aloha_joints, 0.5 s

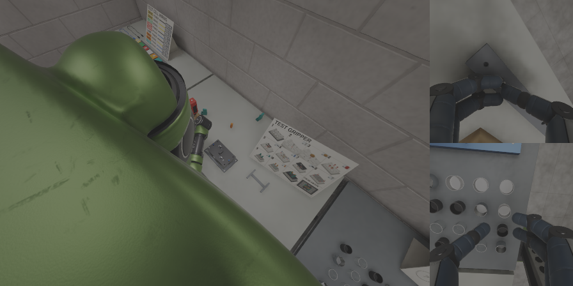R joints 78 19 93 42 -106 107, 250 -690 179, 0 0 -100, -99 -17 0, 30, tips 0 -24 146, 12 23 146, -12 23 146. L joints 40 -12 102 -49 -94 -86, 235 484 23, -11 11 -99, -70 69 15, 0, tips 0 8 130, 12 -8 132, -12 -4 129. Torso joints 724. Base. Camera 72 45 888, 29 33 -90, 75 -66 0
[0.698, -0.216, 1.783, -0.847, -1.642, -1.506, 0.00, 0.000, 0.008, 0.130, 0.012, -0.008, 0.132, -0.012, -0.004, 0.129, 1.365, 0.339, 1.631, 0.729, -1.853, 1.862, 0.24, 0.000, -0.024, 0.146, 0.012, 0.023, 0.146, -0.012, 0.023, 0.146, 0.724, 0.000, 0.000, 0.000]

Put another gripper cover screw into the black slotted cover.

[0.689, -0.221, 1.824, -0.851, -1.666, -1.534, 0.00, 0.000, 0.004, 0.128, 0.012, -0.003, 0.129, -0.012, -0.004, 0.130, 1.365, 0.339, 1.631, 0.729, -1.853, 1.862, 0.24, 0.000, -0.024, 0.146, 0.012, 0.023, 0.147, -0.012, 0.023, 0.147, 0.724, 0.000, 0.000, 0.000]
